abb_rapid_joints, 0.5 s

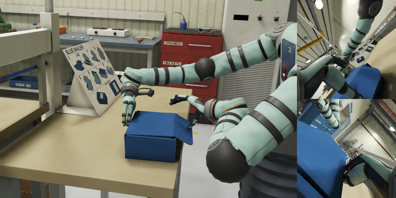R joints 66 19 -36 42 133 -86 -59, 581 1 861, -5 42 -91, -10 90 42, 7, tips 13 30 104, 17 49 105, 3 49 105. L joints 47 35 -77 130 -8 -86 104, 404 -30 902, 60 -33 -73, -64 35 -68, 81, tips 13 11 103, 18 -89 104, 4 -89 105. Torso joints 230. Base. Camera 317 976 1255, 19 -94 -29, -98 -21 4
T_ROB_R: MoveAbsJ [66.4,18.8,-36.0,42.2,133.0,-86.1,-58.9], vmax, fine, tool0;
T_ROB_R: g_MoveTo 6.5;
T_ROB_R: Set_thumb [12.9,29.6,104.1];
T_ROB_R: Set_index [17.5,48.7,104.9];
T_ROB_R: Set_middle [3.3,48.8,105.3];
T_ROB_L: MoveAbsJ [47.4,34.8,-77.2,130.0,-7.8,-85.5,103.7], vmax, fine, tool0;
T_ROB_L: g_MoveTo 80.6;
T_ROB_L: Set_thumb [12.5,11.1,102.8];
T_ROB_L: Set_index [18.0,-88.8,104.0];
T_ROB_L: Set_middle [3.8,-89.3,105.2];
Set_torso [230.4];
Set_base [0.0,0.0,0.0];

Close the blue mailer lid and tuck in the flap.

T_ROB_R: MoveAbsJ [66.5,18.8,-36.0,42.2,133.0,-86.1,-58.8], vmax, fine, tool0;
T_ROB_R: g_MoveTo 7.1;
T_ROB_R: Set_thumb [13.0,29.4,104.2];
T_ROB_R: Set_index [17.6,49.2,105.0];
T_ROB_R: Set_middle [3.3,48.4,105.1];
T_ROB_L: MoveAbsJ [44.9,34.9,-81.8,123.8,-20.3,-79.9,109.4], vmax, fine, tool0;
T_ROB_L: Set_thumb [12.6,9.9,102.7];
T_ROB_L: Set_index [17.2,-89.6,104.1];
T_ROB_L: Set_middle [3.4,-89.5,105.8];
Set_torso [229.5];
Set_base [-0.1,-0.1,0.0];
